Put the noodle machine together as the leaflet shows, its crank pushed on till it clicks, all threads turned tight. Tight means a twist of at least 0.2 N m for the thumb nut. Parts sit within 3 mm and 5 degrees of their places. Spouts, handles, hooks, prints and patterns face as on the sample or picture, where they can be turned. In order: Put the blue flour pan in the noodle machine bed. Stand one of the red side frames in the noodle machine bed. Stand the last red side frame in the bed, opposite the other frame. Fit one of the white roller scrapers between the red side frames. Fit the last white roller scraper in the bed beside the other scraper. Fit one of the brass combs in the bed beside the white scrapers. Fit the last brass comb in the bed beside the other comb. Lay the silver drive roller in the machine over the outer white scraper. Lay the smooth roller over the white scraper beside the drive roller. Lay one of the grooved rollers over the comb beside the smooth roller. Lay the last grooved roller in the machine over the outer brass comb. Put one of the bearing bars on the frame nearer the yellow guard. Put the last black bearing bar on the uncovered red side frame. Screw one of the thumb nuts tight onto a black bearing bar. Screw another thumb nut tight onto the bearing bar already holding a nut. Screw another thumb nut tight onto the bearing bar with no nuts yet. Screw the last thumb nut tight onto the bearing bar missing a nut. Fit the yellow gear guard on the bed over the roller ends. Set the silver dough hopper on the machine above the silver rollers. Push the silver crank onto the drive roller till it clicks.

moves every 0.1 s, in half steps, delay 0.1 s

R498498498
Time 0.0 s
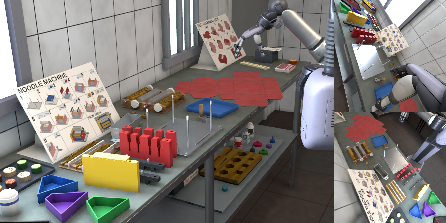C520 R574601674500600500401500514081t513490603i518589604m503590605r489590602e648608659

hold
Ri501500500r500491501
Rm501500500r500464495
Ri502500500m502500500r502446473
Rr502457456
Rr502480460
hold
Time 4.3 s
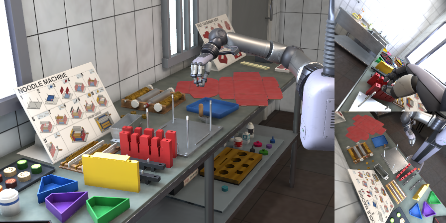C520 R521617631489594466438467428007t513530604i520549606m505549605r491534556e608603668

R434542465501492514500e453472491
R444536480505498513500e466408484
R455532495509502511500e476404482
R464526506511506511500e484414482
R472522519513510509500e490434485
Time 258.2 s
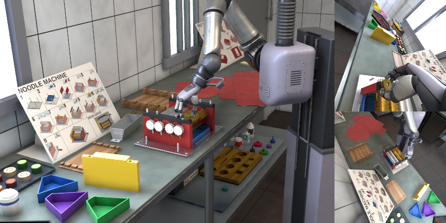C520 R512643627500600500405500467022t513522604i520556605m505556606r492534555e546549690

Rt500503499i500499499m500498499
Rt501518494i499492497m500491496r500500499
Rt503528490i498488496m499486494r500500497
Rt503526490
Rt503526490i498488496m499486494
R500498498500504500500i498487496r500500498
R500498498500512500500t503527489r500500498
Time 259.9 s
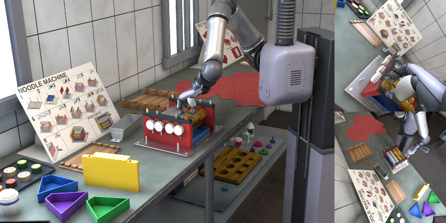C520 R511643627500600500423500563011t500528601i520551604m504553604r492536547e548552669

Rt523521492
Rt521519493i498488496m500492496
Rt509516494i498490497m501494497
R497498492t508515495i498491497m500496498
R500498502t508507498i498496498m501501499r500499502e495498513
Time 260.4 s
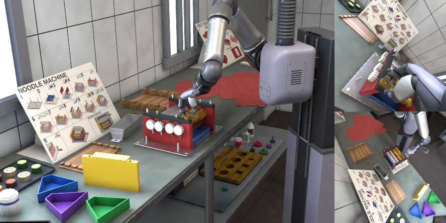C520 R513643628500600501427500568011t505529602i520554605m505549603r492536547e549553667

R505498508498496500500t508496502i499502500m501507501r500498505
R505498508498492500500t508490503i500505501m501510502r500498506
R505498506500482500500t508490502i500505500r500499506
R502498502500466500500t507491501i500504500
R502500500500454500500t503496500i500502500
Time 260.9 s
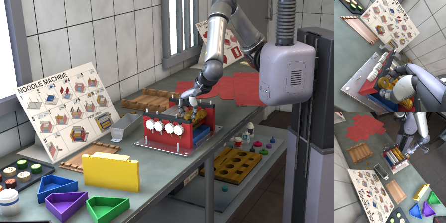C520 R513643629500600500422500563029t513519605i520560605m505559605r492534555e549552670

R502500498500448498500t499500500
R500500496500448500500e497490532
R499498494500450500500i500499500
R499498494500450500500
R499498494500450500500
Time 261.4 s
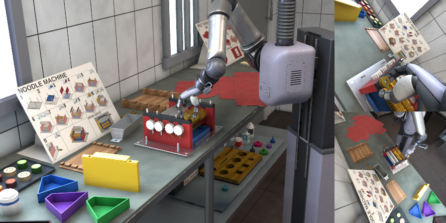C520 R513643629500600500406500535029t513518605i520560605m505560605r492534555e549550675

R499500494500450500500
R499500494500450500500
R499500494500450500500e490498537
R497498494500450500500
R497498494500450500500
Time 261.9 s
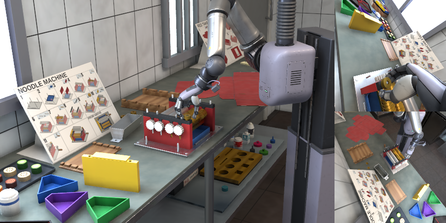C520 R512643627500600500400500498029t513518605i520560605m505560605r492534555e548548683

R498500496500450500500
R500500496500454500500
hold
R502498498500484500500
hold
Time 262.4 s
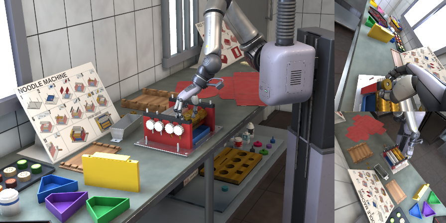C520 R512643627500600500404500472029t513518605i520560605m505560605r492534555e546549688

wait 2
Rt500503500i500497500m500497500
R500500498t500505500i500495500m500495500
Rt500505500i500495500m500495500
Rt500505500i500495500m500495500
Rt500504499i500498499m500498499
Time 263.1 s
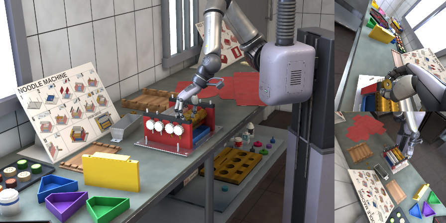C520 R512643627500600500404500471022t513522605i520556606m505556606r492534555e546549689

Rt502518494i499492497m499492496r500500499
Rt503530487i498486495m499486493r500500497
Rt504534484i498484494m499483492
hold
R500498498500502500500i497484494m500483492r500500498
R500498498500504500500r500500498
R500498498500512500500m500484493r500500498
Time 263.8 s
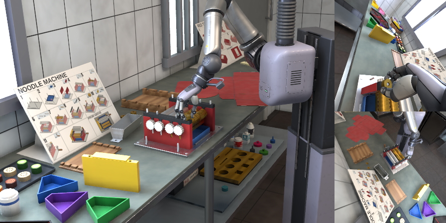C520 R512643627500600500404500471017t513525604i521553605m504555605r492534552e546549689

R500498498500522500500t504530486i497485494r500500498
R500498498500548500500t504529487i498486495m500485494r500500498
R498498498500578500500t504527488m500486494r500501498e510504441
R498498500500602500500t505526489i498488496
R498498500500614500500t507524491i497490497m500487495r500501499e506518421
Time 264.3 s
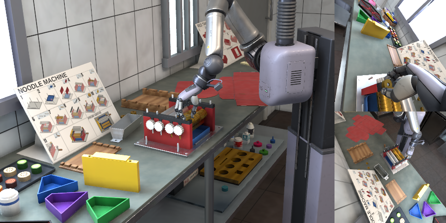C520 R512643626501600500400501499017t508525604i521552605m505555605r492534548e548549680

R498498502500590500500t511522492i497492497m500488495r500501499
R500498502502556500500t513521493m500489495
Rt516519494i498494498m499490496r500501499
Rt518518494
R502498500500504500500t519518495i498495499
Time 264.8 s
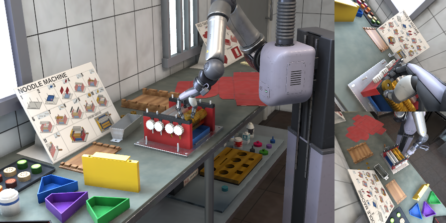C520 R512643626501600500410500544016t503525603i520551604m506555605r492536547e548551673

R502498500t518517495
Rt518519494i498494498
R502500502500512500500t513520493
R502500504500540500500t509523492i499492497m499488495
R502500502500556500500t508527489i498490496m499485493
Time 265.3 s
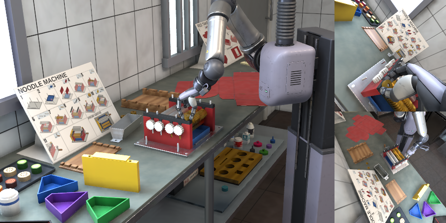C520 R512643626500600500411500545017t514524604i519552605m505555605r492536547e548551672

R502500502502548500500t508528488i498489496e493516475
Rt500520491m499484492
Rt494510496m500487495
R512496503500504500500t493504499i500493498m500489496
Rt492502500i500494498m500491497
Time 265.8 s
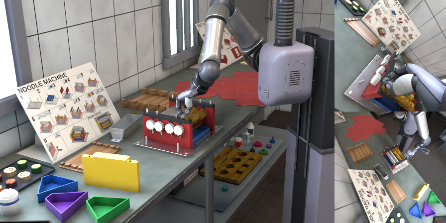C520 R510643626500600500425500566000t523542598i518547603m505552604r492536547e548554668

Rt492497502i500496499m499492498
R504498500t491493504i500499500m499495499
R496500496t491491504m499496499
R494500497t491490504i500500501m500497499r500500501
Ri500499500m500496499r500499502
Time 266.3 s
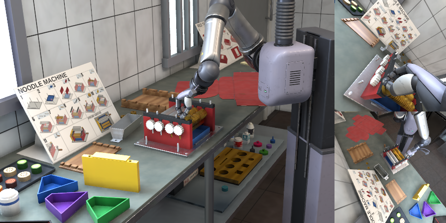C520 R510643626500600500426500567000t521540600i519549605m505551605r492536547e547554668

Rm500497499r500499503
Rt494492503r500499503
R504502500m500499500r500499503
Rt495493502r500499503
Rt495493502i500501501m500500501
